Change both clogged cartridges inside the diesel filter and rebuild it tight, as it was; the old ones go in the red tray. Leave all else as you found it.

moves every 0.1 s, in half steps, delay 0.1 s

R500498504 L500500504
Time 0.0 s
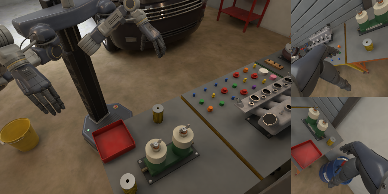C545 R410600360500600500576500435096t515488623i521606624m504606625r487607622l472604602e333600393 L501613449500600500424500565096t515512623i521394624m504394625r487393622l472396602e421605465

R499492504 L499494504
R499478504e503482499 L499480504e500482500
R500462504e503466499 L501462503e502466501
R500456504e503460499 L501456503e503460499
R499458504e503462499 L500458504e503462499
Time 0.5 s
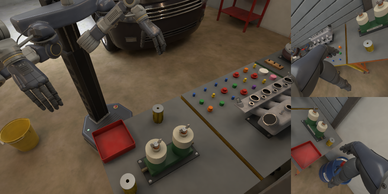C545 R410594360500600500576500435096t515488623i521606624m504606625r487607622l472604602e334596393 L501607449500600500424500565096t515512623i521394624m504394625r487393622l472396602e421601465

R499462502e501464498 L499462504e500464500
R501462503e500464500 L499464504e498462499
R500468504e498468499 L499470502e497468501
R499484504e497480501 L499484504e496480499
Re497494501 L500496504e499496497
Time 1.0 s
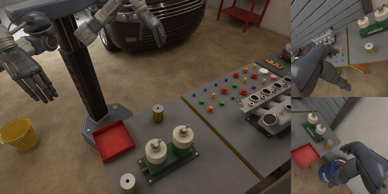C545 R410585360500600500576500435096t515488623i521606624m504606625r487607622l472604602e334585393 L501598449500600500424500565096t515512623i521394624m504394625r487393622l472396602e421590465

hold
hold
hold
hold
L499498504 B504503497
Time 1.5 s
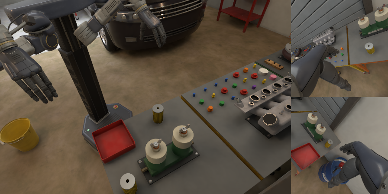C545 R410585360500600500576500435096t515488623i521606624m504606625r487607622l472604602e333585393 L501598449500600500424500565096t515512623i521394624m504394625r487393622l472396602e421590465

B511508491
B520515484
B528521478
B536527472
B542531467
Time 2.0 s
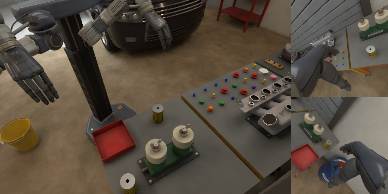C545 R413585358500600500572500430096t515488623i521606624m504606625r487607622l472604602e338585394 L509598442500600500428500569096t515512623i521394624m504394625r487393622l472396602e429590462

B547534463
B550536460
B553538458
B554539457
B553539458
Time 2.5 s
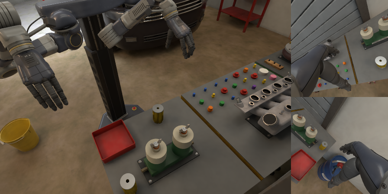C545 R423585352500600500561500421096t515488623i521606624m504606625r487607622l472604602e354585399 L531598421500600500439500579096t515512623i521394624m504394625r487393622l472396602e453590453

B551537459
B548534462
B543531466
B536527471
B529522476
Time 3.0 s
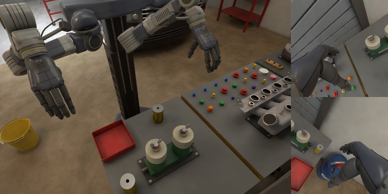C545 R433585344500600500549500413096t515488623i521606624m504606625r487607622l472604602e371585402 L549598397500600500451500587096t515512623i521394624m504394625r487393622l472396602e477590440

B522517482
B514511489
hold
hold
hold
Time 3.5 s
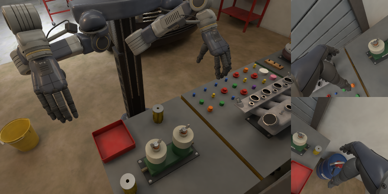C545 R436585342500600500544500410096t515488623i521606624m504606625r487607622l472604602e377585402 L554598389500600500455500589096t515512623i521394624m504394625r487393622l472396602e486590435

hold
hold
hold
R504498501 L504500501
Li501500500r500508501l500501501
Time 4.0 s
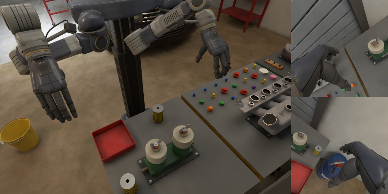C545 R435585342500600500545500410096t515488623i521606624m504606625r487607622l472604602e377585402 L554598389500600500455500589096t515512623i521394624m504394625r487393622l472396602e486590434

Li502500500m501500500r500538496l502520507
R498498506 L498498506i502500500m502500500r502563471l505552498
Lr502553450l507562471
Lr502526452l505541452
Lr501505473l502513464
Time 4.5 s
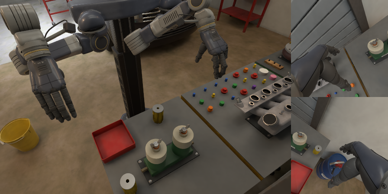C545 R435585342500600500544500410096t515488623i521606624m504606625r487607622l472604602e377585402 L553598389500600500455500589096t515512623i523394624m506394625r489459583l478457589e486590435

Ll500500485
Ll501500498
Lr500500498l501500498
Ri501500500r500492501l500499501 Lr500499499
Ri502500500m501500500r500462496l502480507 Ll500500498
Rm502500500r502437471l505448498 Ll500500498
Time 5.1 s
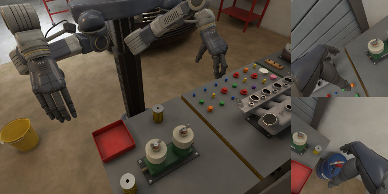C545 R435585342500600500544500410096t515488623i521606624m504606625r487605622l472604602e377585402 L553598389500600500455500589096t515512623i523394624m506394625r490460566l479461562e486590435

Ri502500500m502500500r502447450l507438471
Rr502474452l505459452
Rr501496473l502486462
Rl500500483
hold
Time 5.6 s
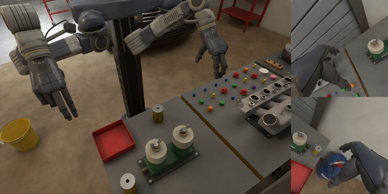C545 R435585342500600500544500410096t515488623i524605624m506606625r490540569l478538565e377585402 L553598389500600500455500589096t515512623i523394624m506394625r490460566l479462560e486590435

R509502505r500500498l500501498 L499504497498502499500t500492501i501511501m500508500
R521510506500496500500r500500499l501501499 L493510489496508499500t500488501i501515501m500512500
R540522507500492500500l501501499 L486522474494514500500t500488501i500513500m500512500
R559534509500490500500 L479534458490520498500t500488500i500511500m500512500
R573542510500488500500 L474544445488526498500t500487500i500512500m500512500
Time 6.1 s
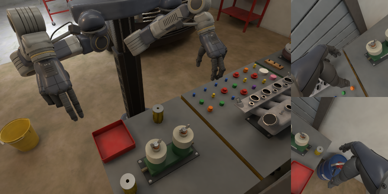C545 R439588343500600500547500412096t515488623i524605624m506606625r490540566l479539560e378586400 L552601386500600497460502592079t515501624i524409625m506405625r490460566l479462560e485592435

R579548512500486500500e522518474 L469548439486528497500t500487500i500505500m500512500
R579554512498486499500 L468550437486530497500t500495500i500505500m500505500e495526507
R574560513498488499500 L468550439485530499500t500496500m500505500
R564568511500488500500 L468550439484530498500t500497500i500503500m500502500r500500499l500499499
R550578508500490500500 L470554437484528496500t501487499i499507500m500507499r500500497l500499498
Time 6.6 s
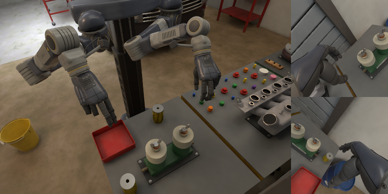C545 R460602345500600500557500418096t515488623i524605624m506606625r490540566l479539560e385593394 L543614368500599486486514598054t515488624i524419625m506418625r490460566l479462560e484599437

R536584507500494500500 L475560446486524497500t500497500i500502500m500502500r500501500l500500499
R521584506e500550511 L481566461490520498500t500502500i500499500m501499500r500500501e510534502
R511570506498498499500e496540516 L489562479494512500500l501500501e507530505
R504550506 L494548493496506500500e504526506
R500528504 L497528501
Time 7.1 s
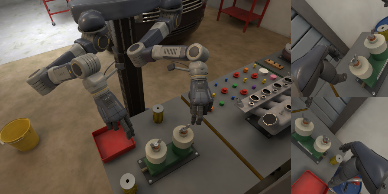C545 R468624346500600500562500421096t515488623i524605624m506606625r490540566l479539560e387606394 L537631355498597476507524597048t515484624i524421625m507421625r490460566l479461559e486609438

R499510502 L501510503t500501500
hold
hold
hold
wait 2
R502496507 L500496506
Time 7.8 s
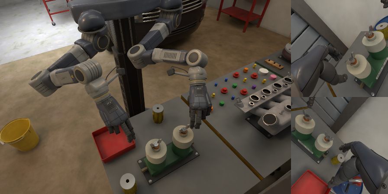C545 R468628346500600500562500422096t515488623i524605624m506606625r490540566l479539560e386609395 L536635354498597475508525597050t515486624i524421625m507420625r490460566l479461560e486611438

hold
hold
hold
L498512506
L495524507
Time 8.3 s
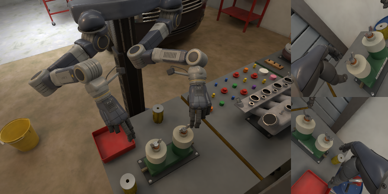C545 R468628346500600500562500422096t515488623i524605624m506606625r490540566l479539560e386608395 L536634355498597475508525597050t515486624i524421625m507420625r490460566l479461560e486611439

L495528507
L499524508
L499514525
L495502543e480506520
L479498544
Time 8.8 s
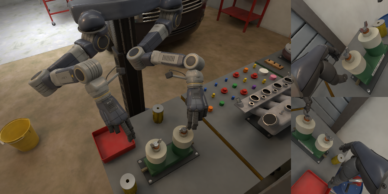C545 R468628346500600500562500422096t515488623i524605624m506606625r490540566l479539560e386608395 L535640358498597475508525597052t515486624i524418626m507420625r490460566l479461560e484616442

L464496533i500504500
L453498523i501505500
L446498512
R499498502 L448498491e479496522
L458498469e489488507
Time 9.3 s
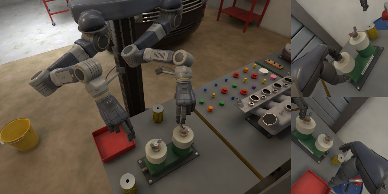C545 R468628346500600500562500422096t515488623i524605624m506606625r490540566l479539560e386608395 L525640364498597475507525597049t515486624i524422626m506421625r490460566l479461560e477618451

L478500456i500499500e506486485
L507502453
L530502464m500498501
L543500478
L548498490m499498501
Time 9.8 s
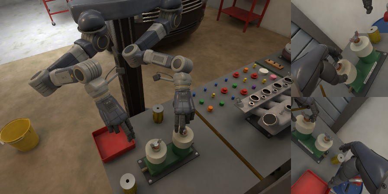C545 R468628346500600500562500422096t515488623i524605624m506606625r490540566l479539560e386608395 L524640354498597476508524597049t515486624i524421626m507422625r490460566l479461560e479615447

L551498500m499498500
L549498516m499499500e517496483
L542498531
L522496543m500501500
L507496550i498504500m500501500
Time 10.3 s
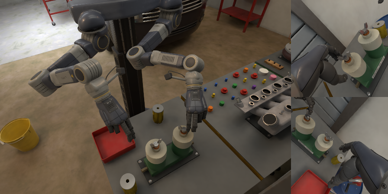C545 R468628346500600500562500422096t515488623i524605624m506606625r490540566l479539560e386608395 L535640356498597475508525597053t515486624i525417626m506419626r490460566l479461560e484614441

L482498542
L463498531i499506499
L453498523i500506499e468500533
L448498513
L447498493
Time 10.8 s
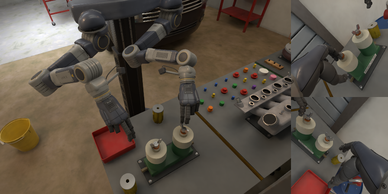C545 R468628346500600500562500422096t515488623i524605624m506606625r490540566l479539560e386608396 L528640365498597475507525597049t515486624i523423625m506420626r490460566l479461560e478617448

L457498473i501499500
L476500457i501498501m501500500
L503500452e518486470
L527502461m501498500e524486464
L541502475e528490466
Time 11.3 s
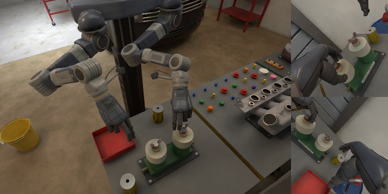C545 R468628346500600500562500422096t515488623i524605624m506606625r490540566l479539560e386608396 L521640355498597476508525597049t515486624i524421626m506423625r490460566l479461560e477615449

L548498490m500497500
L551498502
L550498515m499498500
L544498530
L525498541m499502500
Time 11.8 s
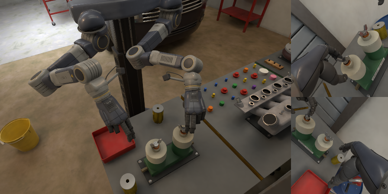C545 R468628346500600500562500422096t515488623i524605624m506606625r490540566l479539560e386608396 L533640354498597476508525597052t515486624i525419626m507418625r490460566l479461560e484614441

R500498504 L508498548i499503499e486504514
L484498543i499505499m500502500e474500522
L464496533i499506499e472506530
L453496523e470508534
L448498514i500503500e473504533
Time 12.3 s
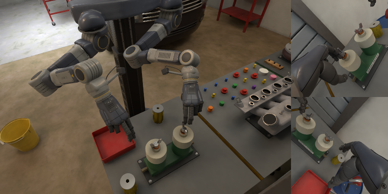C545 R468628346500600500562500422096t515488623i524605624m506606625r490540566l479539560e386608396 L531639364498597475507525597050t515486624i523421625m506421625r490460566l479461560e480616446

L448500496e478500526
L454498474i501499500e489494511
L473500458i501498500e504490489
L501502451e519490471
L526502460m500497500e527490463
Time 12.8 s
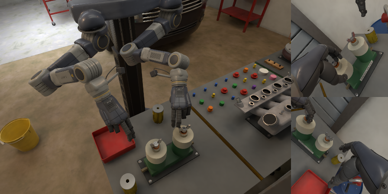C545 R468628347500600500562500422096t515488623i524605624m506606625r490540566l479539560e386608395 L520639358498597475508525597049t515486624i524422625m506423625r490460566l479461560e475615451

L540500474
L547498488
L552498498m500497501
L552498515
L544498530
